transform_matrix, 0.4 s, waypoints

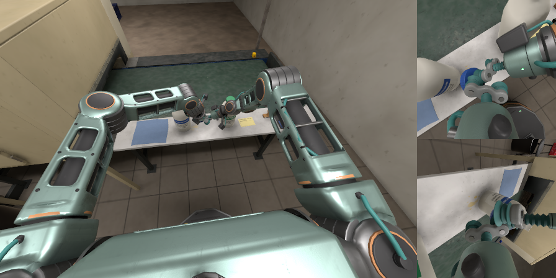R 670 -65 136, 30 70 -64, -30 71 64, 40. L 641 -51 161, 41 -23 -88, -71 -69 -15, 40. Camera 120 -10 748, 55 -7 -83, -13 -99 0
right matrix: -0.906 -0.296 0.302 0.670 0.003 0.710 0.704 -0.065 -0.423 0.639 -0.642 0.136; gripper: 0.040
left matrix: 0.573 -0.711 0.408 0.641 -0.689 -0.687 -0.230 -0.051 0.445 -0.149 -0.883 0.161; gripper: 0.040

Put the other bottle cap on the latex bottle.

right matrix: -0.906 -0.296 0.303 0.670 0.003 0.710 0.704 -0.064 -0.424 0.639 -0.642 0.138
left matrix: 0.573 -0.711 0.408 0.641 -0.689 -0.687 -0.231 -0.051 0.445 -0.149 -0.883 0.161
